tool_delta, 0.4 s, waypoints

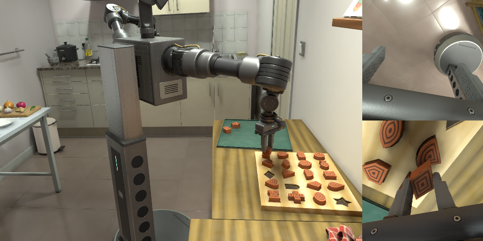R 340 565 1186, 0 100 0, -82 0 -57, 31. L -196 336 2038, 0 100 0, 58 0 -81, 110. Base. Camera 1433, -2 34 94, 100 5 0

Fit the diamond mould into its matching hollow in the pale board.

R566564506500500520490 L501500500 B501500500
